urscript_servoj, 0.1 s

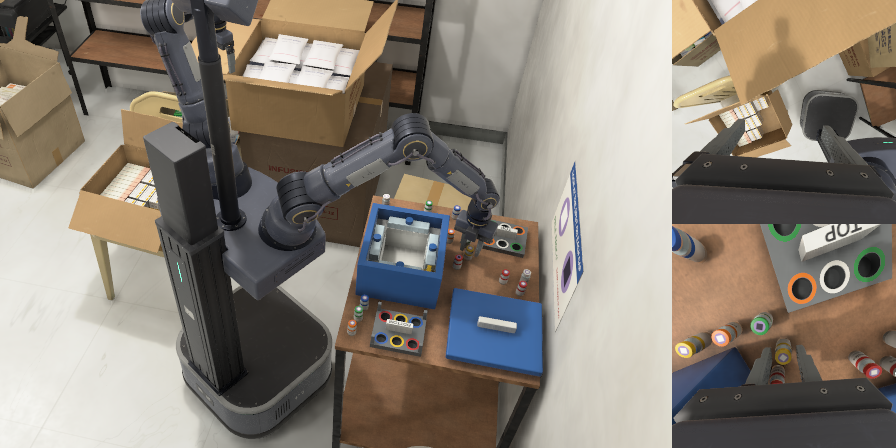R joints 28 42 -17 80 -5 46 -51, 445 -521 42, 1 0 -100, 25 -97 0, 35. L joints 28 -2 -4 98 -18 74 -29, 311 455 292, 0 0 -100, 0 -100 0, 110. Torso joints 512. Base. Camera -754 -1111 1436, 51 48 -72, 71 -71 2
servoj([0.4916, 0.7386, -0.2975, 1.3917, -0.0843, 0.8046, -0.8963]) # right
rq_move(175) # right
servoj([0.4965, -0.0435, -0.0673, 1.7178, -0.3092, 1.2881, -0.5039]) # left
rq_move(0) # left
set_torso([0.512])
set_base([0.000, 0.000, 0.0000])

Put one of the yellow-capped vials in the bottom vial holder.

servoj([0.4924, 0.7443, -0.2971, 1.3940, -0.0843, 0.7962, -0.8952]) # right
set_base([0.000, 0.000, -0.0001])
